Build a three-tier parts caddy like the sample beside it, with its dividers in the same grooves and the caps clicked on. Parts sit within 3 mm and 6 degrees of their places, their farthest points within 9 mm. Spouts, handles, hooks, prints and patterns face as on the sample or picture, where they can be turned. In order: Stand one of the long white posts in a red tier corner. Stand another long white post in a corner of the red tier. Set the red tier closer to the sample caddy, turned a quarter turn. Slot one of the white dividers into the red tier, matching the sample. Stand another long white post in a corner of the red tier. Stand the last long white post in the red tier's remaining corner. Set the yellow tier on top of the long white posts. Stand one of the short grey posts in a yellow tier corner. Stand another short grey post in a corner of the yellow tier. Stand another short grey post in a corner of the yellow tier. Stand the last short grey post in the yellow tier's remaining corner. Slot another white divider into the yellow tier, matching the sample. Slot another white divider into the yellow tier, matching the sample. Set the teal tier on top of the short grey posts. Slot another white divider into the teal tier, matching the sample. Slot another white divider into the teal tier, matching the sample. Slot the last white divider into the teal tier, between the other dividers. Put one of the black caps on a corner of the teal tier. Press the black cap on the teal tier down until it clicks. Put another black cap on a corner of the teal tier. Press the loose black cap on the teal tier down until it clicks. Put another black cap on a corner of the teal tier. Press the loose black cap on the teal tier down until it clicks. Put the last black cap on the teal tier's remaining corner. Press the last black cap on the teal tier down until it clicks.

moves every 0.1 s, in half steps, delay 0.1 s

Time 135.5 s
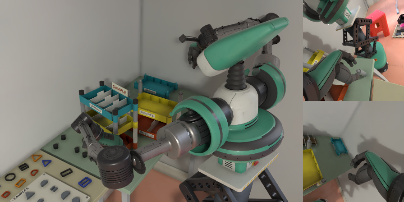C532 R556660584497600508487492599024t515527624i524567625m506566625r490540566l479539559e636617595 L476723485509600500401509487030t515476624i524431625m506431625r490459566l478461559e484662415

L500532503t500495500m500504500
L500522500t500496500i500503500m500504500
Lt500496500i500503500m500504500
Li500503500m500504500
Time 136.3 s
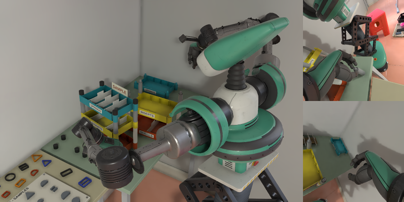C532 R556660584497600508487492599024t515527624i524567625m506566625r490540566l479539559e636617595 L476729485509600500401509487012t515466624i524437625m506441625r490459566l478461559e484663416

Lt500496500m500505500
L500496500t500501500i499504501m501500500
L500482500i499504500
L501460501i500505500m500499499
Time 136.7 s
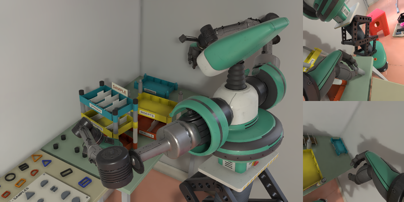C532 R556660584497600508487492599024t515527624i524567625m506566625r490540566l479539559e636617595 L476729485509600500401509487007t515465625i524441625m506443626r490459566l478461559e484663416

L507430507i500506500
L513408515t500496499i500501499m500502499
L522404523t501491498i499501499m500504499r500500498l501500499
L531412534t501489497i499501498m500504499r500500497l501500497
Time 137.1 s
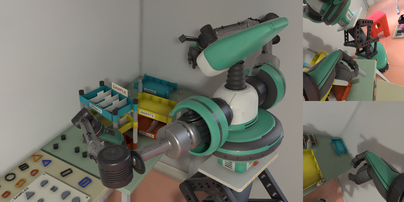C532 R556660584497600508487492599024t515527624i524567625m506566625r490540566l479539559e636617595 L478714487509600500401509487006t515466625i524445626m506443625r490459566l478461559e484660415

L544424549i499503498
L555434562t501491497i499505498m499505498r500500497l501500497
L565446571t501493498i499504499r500500497e472502545
L571454577t501491498i499505499l500500498
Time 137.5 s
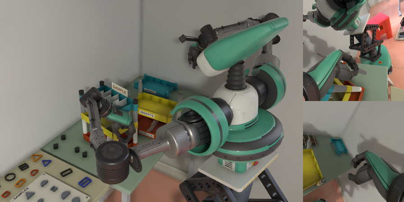C532 R556660584498600508487492599024t515527624i524567625m506566625r490540566l479539559e636617595 L487699498508600500401508487004t515463624i524444625m506443625r490459562l479461556e480661421

L574458582t501493498i499504499m500504498r500500497l500500498
L575458584501500499500t501491497m500504498l500500498
L577458582t501490496i499505498m500505497r500499497l500499498
L577458582t501489496l500499498e475494589
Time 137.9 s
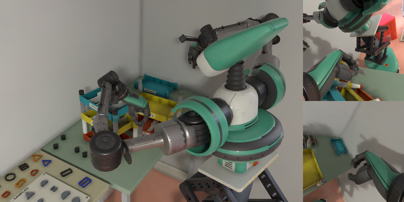C532 R556660584497600508487492599024t515527624i524567625m506566625r490540566l479539559e636617595 L502690514509600500401508487004t515464624i524445625m506444625r490460559l479461553e474662437

L575460584m500505498e481488594
L575460584r499499498l500499499e487486600
L575462584e494486604
L574472582e501486602
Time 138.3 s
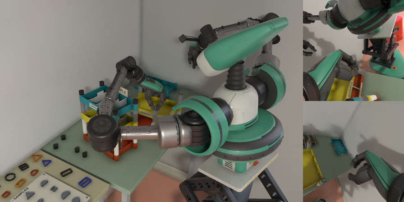C532 R556660584497600508487491599024t515527624i524567625m506566625r490540566l479539559e636617595 L515683529509600500401509487004t515463624i524445625m506444625r490459557l479459552e471660452

L564490573503500500500
R500498500 L552512556
L530528533
L513534515
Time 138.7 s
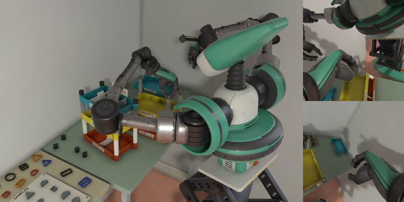C532 R556660584497600508487492599024t515527624i524567625m506566625r490540566l479539559e636617595 L528681544508600500401508487004t515463624i524445625m506444625r490458556l478459551e472658470

L502526504t500491498i499504499r500499499l500499500
Lt500493498i499503499m500504498
Lr500499500
hold
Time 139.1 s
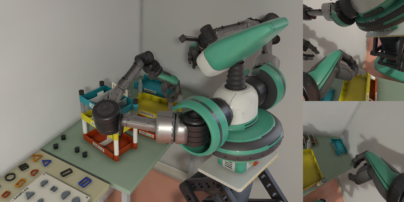C532 R556660584497600508487492599024t515527624i524567625m506566625r490540566l479539559e636617595 L530686546509600501401509487004t515464624i523445625m506444625r490457556l478458551e472660472

hold
L499504499503500500500
L497510497506500500500
L498516496506500500500
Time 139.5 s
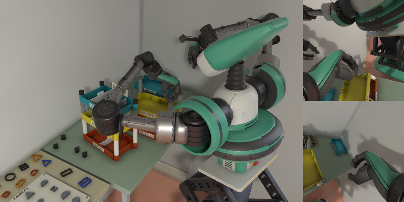C532 R556660584497600508487492599024t515527624i524567625m506566625r490540566l479539559e636617595 L530686546509600502401509487004t515464624i523445625m506444625r490457556l478458551e472661471

L500518497
L500520500
L500520500
L500524500t500492497
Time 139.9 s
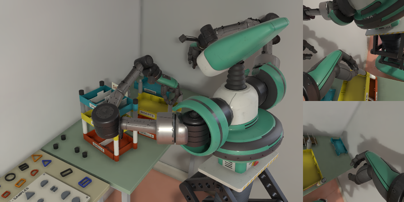C532 R556660584497600508487492599024t515527624i524567625m506566625r490540566l479539559e636617595 L530690545509600504401509487004t515464624i523445625m506444624r490457556l478458551e472663469

L499524499t500490497i499504498e500504494
L499524499i499505498m500505498e500502494
L500522500t500490497
L500528500
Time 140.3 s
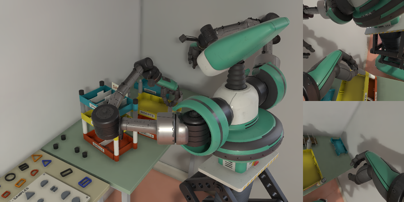C532 R556660584497600508487492599024t515527624i524567625m506566625r490540566l479539559e636617595 L530692545509600505401509487003t515463624i523445625m506444624r490457556l478458551e472663469

L500532500t501489497i499504499
L497534500
L499532501
L499522501
L500512500
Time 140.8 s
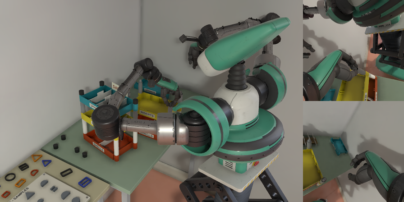C532 R556660583497600508487491599024t515527624i524567625m506566625r490540566l479539559e636617595 L530692545509599505401509487003t515463624i523445625m506444624r490457556l478458551e472663469

L500504500
L500500500
L500500500
hold
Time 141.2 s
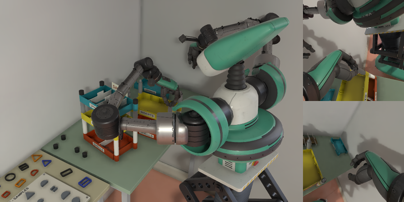C532 R556660584497600508487492599024t515527624i524567625m506566625r490540566l479539559e636617595 L530691545509600504401509487004t515463624i523444625m507443625r490457556l478458551e472663469

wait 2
L500500500t501492498i499504499m499504499
L500498500t500497499i500501499m500502499
L500496500t500501500i500499500m500499500
L500492500t500501500i500499500
L501480499t500502500i500498500m500498500
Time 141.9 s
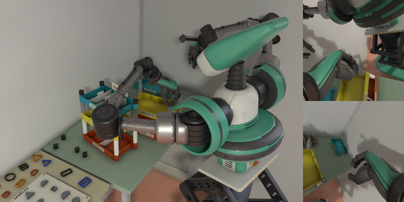C532 R556660584497600508487492599024t515527624i524567625m506566625r490540566l479539559e636617595 L530691545509600504401509487007t515464624i524443626m506442625r490457556l478458551e472663469

L504466501t500502500i500498500m500498500
L513456512t500505500i500493500m500494500r500501501l500501501
L525452526t500507500i500492500m500493500r500500503l500500503e507472539
L543454542t500506500r500501504l500501504e513468559
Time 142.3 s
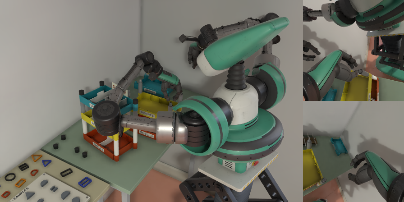C532 R556660584497600508487492599024t515527624i524567625m506566625r490540566l479539559e636617595 L531684547509600504401509487014t515468624i524438625m506438625r490458557l478458552e472661471

L554458553l501502506e521470571
L550468549r500503504l501503504e522478564
L535478535r500502504l500500502
L518492516l500500502
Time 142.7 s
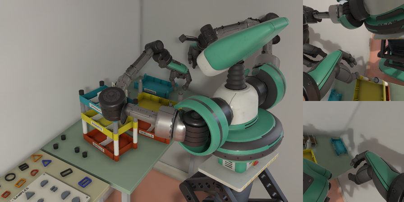C532 R556660584497600508487492599024t515527624i524567625m506566625r490540566l479539559e636617595 L541676557509600503401509487023t515472624i524434625m506434625r490460563l478461558e476654486

Lr500500502
Lr500500502
hold
B500500501
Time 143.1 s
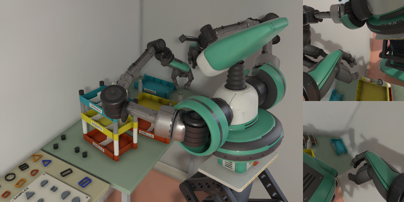C532 R556660584497600508487492599024t515527624i524567625m506566625r490540566l479539559e636617595 L542676558509600504401509487023t515472624i524434625m506434625r490460565l478460559e477654487

Ll501500500 B504499510
L500498500 B511498526
B519496545
B524495559
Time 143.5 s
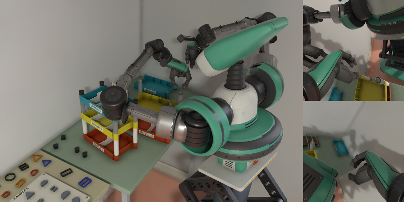C532 R549660584496600508480491598024t515527624i524567625m506566625r490540566l479539559e627617600 L536675557508600505402509481023t515472624i524434625m506434625r490460566l479460559e475654482

B528495566
B528495567
B526496562
B520496550
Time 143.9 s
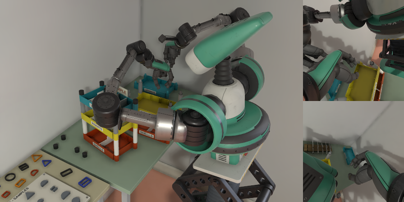C532 R526660584496600507465492593024t515527624i524567625m506566625r490540566l479539559e606617611 L518676556508600505407509465023t515472624i524434625m506434625r490460566l479460559e472654473

B513498533
hold
hold
hold
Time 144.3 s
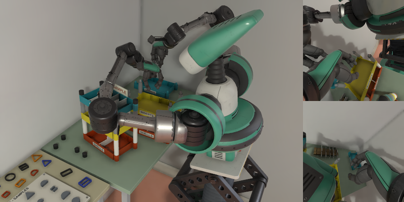C532 R516660582495600507457492590024t515527624i524567625m506566625r490540566l479539559e589617617 L510676553508600506410509458023t515472624i524434625m506434625r490460566l479460559e470654465

hold
hold
hold
E490499
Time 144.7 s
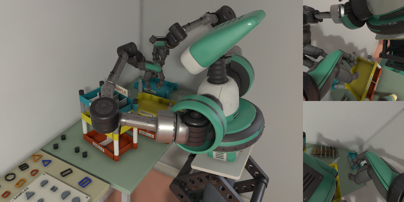C532 R517660582495600507458492590024t515527624i524567625m506566625r490540566l479539559e590617617 L511676553507600506410509458023t515472624i524434625m506434625r490460566l479460559e470654466

E468496
E442493
E430491
E441493
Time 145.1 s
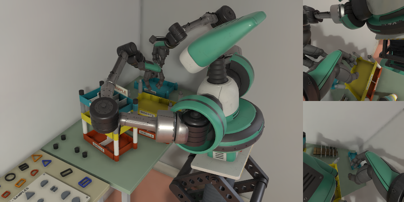C532 R517660582495600507458492590024t515527624i524567625m506566625r490540566l479539559e590617617 L511675553507600506410509458023t515472624i524434625m506434625r490460566l479460559e470654466

hold
hold
hold
hold
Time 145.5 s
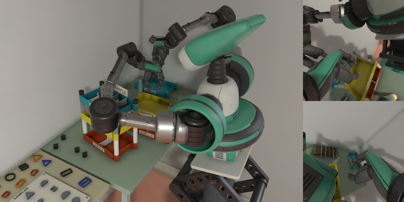C532 R517660582495600507458492590024t515527624i524567625m506566625r490540566l479539559e590617617 L511675553507600506410509458023t515472624i524434625m506434625r490460566l479460559e470654466

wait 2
L500498497
L494492486
L485486469
L472476446
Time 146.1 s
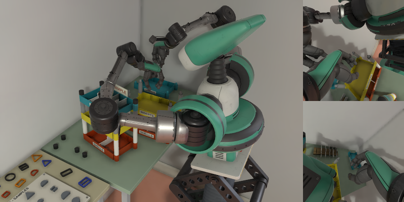C532 R517660582495600507458492590024t515527624i524567625m506566625r490540566l479539559e590617617 L510675552507600506410509458023t515472624i524434625m506434625r490460566l479460559e470654465

L460466426
L455460413e504492424
L454460409e508490422
L454460412e511490428
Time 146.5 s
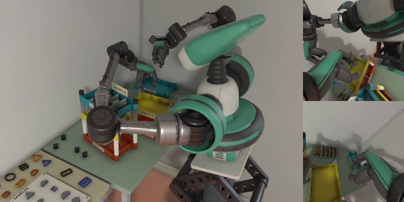C532 R517660582495600507458492590024t515527624i524567625m506566625r490540566l479539559e590617617 L501667534507600507410509458023t515472624i524434625m506434625r490460566l479460559e471653448

L457462418e512494435
L467470436
L478480457
L488490478
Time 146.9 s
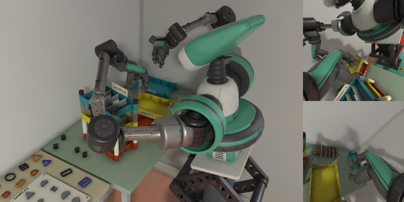C532 R517660582495600507458492590024t515527624i524567625m506566625r490540566l479539559e590617617 L495661522507599507410509458023t515472624i524434625m506434625r490460566l479460559e473652439

hold
hold
hold
hold
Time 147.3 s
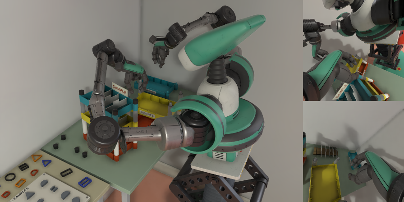C532 R517660582495600507458492590024t515527624i524567625m506566625r490540566l479539559e590617617 L494661520507600506410509458023t515472624i524434625m506434625r490460566l479460559e473652437

hold
hold
L503500500
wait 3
R489510503501490499500t500501500i500499500
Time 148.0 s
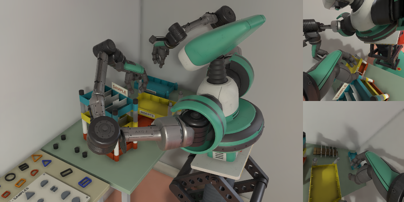C532 R517660582495600507458492590024t515527624i524567625m506566625r490540566l479539559e590617617 L494661520507600506410509458023t515472624i524434625m506434625r490460566l479460559e473652437

R475522506503478500500t501506499i499497500m500498500r500501499l500500499
R465532511504468498500t500501500i500499500m501500500r500501500l500500501
R459536514504464498500t500505499i500498499m500498499r500500499l500500499
R457538514504462498500t500499500i500499500m500499500r500500501l500500501
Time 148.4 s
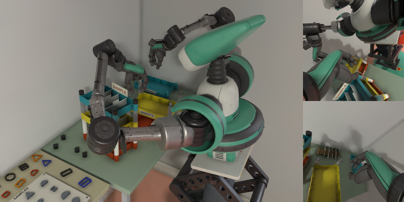C532 R512664583495600508446490584020t515531624i523565625m506565625r490541566l479539559e589620618 L494661520507600506410509458023t515472624i524434625m506434625r490460566l479460559e473652437

R455538512504462498500t500502500i500498500r500499500l501500500
R458538512506460500500t500505499i499497500m500498500r500500498l500500499e503528514
R457538514506460500500t500498500i500501500m500500501r499500500l501500500e506526514
R457538514504462498500t500497501r500500501l500500501e506524514
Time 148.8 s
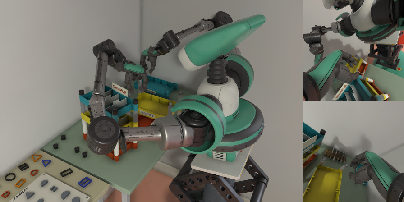C532 R502672586494599511423489563014t515534623i523562625m506564625r490540565l479539559e589627622 L494661520507600506410509458023t515472624i524434625m506434625r490460566l479460559e473652437

R457540514503462500500r500500501l500500501e503526511 L500500500
R455540512503462500500e502528513
R455538512506462500500e497526511
R457538514506462500500e495524509
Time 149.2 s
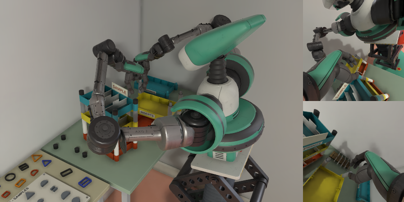C532 R494680589493599511411488544020t515530625i524565625m506565626r490540566l479539560e589631624 L494661520507600506410509458023t515472624i524434625m506434625r490460566l479460559e473652437

R457538514506460500500
R457538514503460500500
R457538514503462500500
R457538514504462498500
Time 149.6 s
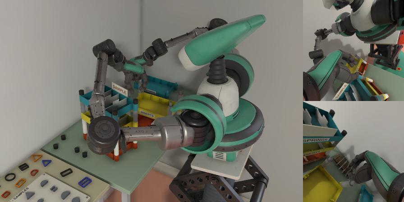C532 R484688592490599513402488514020t515530625i524565625m506565626r490540566l479539560e586637626 L494661520507600506410509458023t515472624i524434625m506434625r490460566l479460559e473652437

R455538512504462498500
R455538512504460498500
R457538514504462498500e472510498
R457538514504462498500e467512497
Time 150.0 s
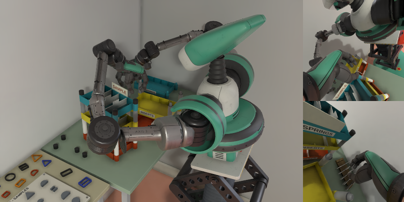C532 R476695594489598514401490490020t515530625i524565625m506565626r490540566l479539560e582639626 L494661520507600506410509458023t515472624i524434625m506434625r490460566l479460559e473652437

R457538514503462500500e463516495
R457538514504462501500e460522495
R457536514506462500500e457524493
R457538514506460500500
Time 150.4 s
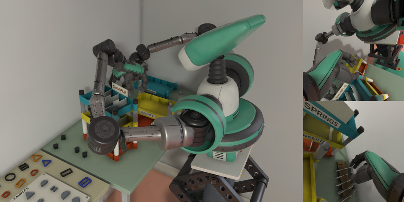C532 R466704598486598513408492461020t515530625i524565625m506565626r490540566l479539560e572643624 L494661520507600506410509458023t515472624i524434625m506434625r490460566l479460559e473652437

R457538514506460500500
R459542514506462500500
R461542512504462498500
R464544512504460498500
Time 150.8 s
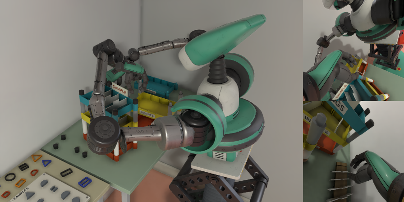C532 R457712600484598513422495438020t515530625i524565625m506565626r490540566l479539560e562653622 L494661520507600506410509458023t515472624i524434625m506434625r490460566l479460559e473652437

R465546511506460500500
R469550509506462500500
R476552508506464500500
R486548506506472500500
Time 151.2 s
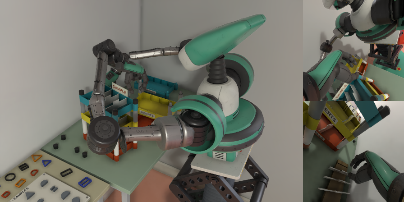C532 R451721602482598511439498421020t515530625i524565625m506565626r490540566l479539560e554661617 L494661520507600506410509458023t515472624i524434625m506434625r490460566l479460559e473652437

R492540503503482500500e473520477
R497524500
hold
hold
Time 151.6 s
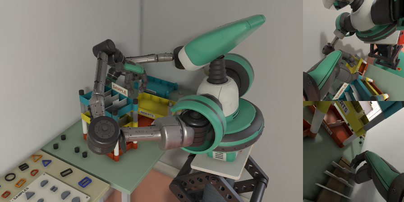C532 R449729603481598510451500413020t515530625i524565625m506565626r490540566l479539560e548666612 L494661520507600506410509458023t515472624i524434625m506434625r490460566l479460559e473652437

hold
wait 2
R503506500503498500500
R506512500503496500500
R506512500
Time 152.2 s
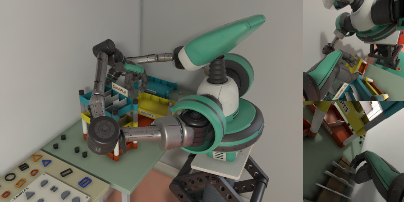C532 R449730603481598511451500413020t515530625i524565625m506565626r490540566l479539560e548666612 L494661520507600506410509458023t515472624i524434625m506434625r490460566l479460559e473652437

hold
hold
hold
R501506499t500506500i500496500m500494500
R500512500
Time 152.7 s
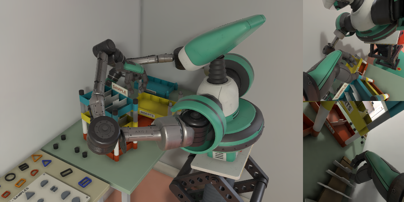C532 R450731603481598511452501412020t515530625i524565625m506564626r490540566l479539560e548667612 L494661520507600506410509458023t515472624i524434625m506434625r490460566l479460559e473652437

R500520500t500506500i500496500m500494500
R500520500t500505499i500495500m500494499
R501514501t500505500m500494500
Rt500504500i500495500m500494500
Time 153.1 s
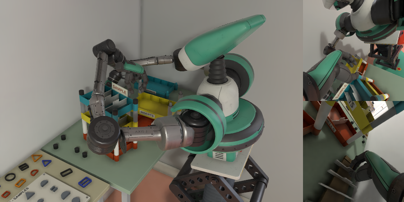C532 R450735603481598511452501412007t515536624i524560625m506557626r490540566l479539560e548669612 L494661520507600506410509458023t515472624i524434625m506434625r490460566l479460559e473652437

Rt500504500i500495500m500495500
Rt500499500i500495500m500500499
Rt500501499m500498499
R500500500t500507498i499499499m500496498l500500499
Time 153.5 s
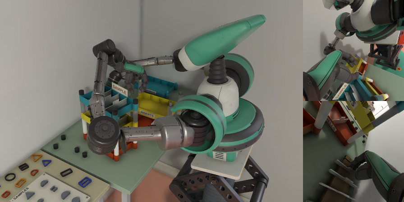C532 R450735603481598511452501412001t515538625i524554626m506553626r490540566l479539560e548669612 L494661520507600506410509458023t515472624i524434625m506434625r490460566l479460559e473652437

R500488500t501513496i499498498m500494497r500500497l500500497
R500472500t501515495i499497498m499493497l501500497
R500454500500494500500i499496498r500500497
R501440499500486500500t501512496r500500497l501501498
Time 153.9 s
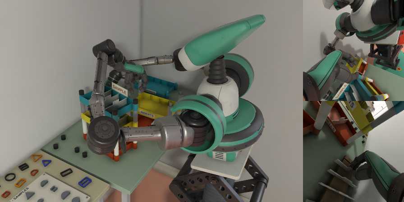C532 R450732603481598511452501412000t515540624i524554625m506553626r490540563l479539557e548667612 L494661520507600506410509458023t515472624i524434625m506434625r490460566l479460559e473652437

R501420499500476500500i499494498l501500498e486466492
R500400500500468500500r500500497l500500498e475458482
R499388501500464500500r500500497l500500498e468454473
R501388499499462499500e459456461
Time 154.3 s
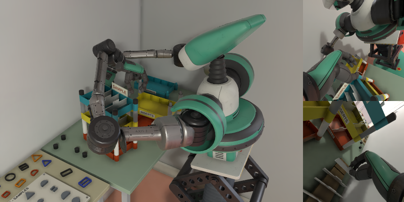C532 R450715603479597508469501405000t515540624i524554625m506553626r490540560l479540555e544659609 L494661520507600506410509458023t515472624i524434625m506434625r490460566l479460559e473652437

R504388498499464499500i499495498m500493496r500501497l500501498
R510390495499464499500
R524400489501466499500
R538412481501466499500r499501499l500501499
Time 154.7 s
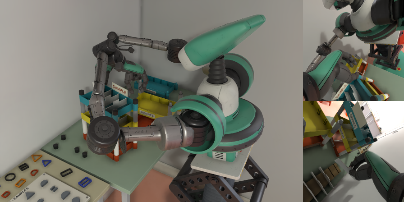C532 R451695603478598502491500400000t515540624i524554625m507552626r490541557l479540552e538653603 L494661520507600506410509458023t515472624i524434625m506434625r490460566l479460559e473652437

R553428476501468499500
R566444471500470500500e548472548
R581464464499468499500r500502499e565482559
R594478457499466499500e568490559
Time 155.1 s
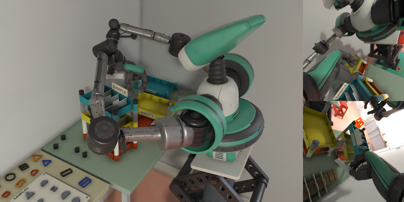C532 R462679597478597498516502401000t515540624i524554625m507552626r490541557l478541552e546645610 L494661520507600506410509458023t515472624i524434625m506434625r490460566l479460559e473652437

R601486452500464497500e566500552
R602486451500464497500e563502544
R605488451499462499500e563502538
R605490451499462499500e556500531
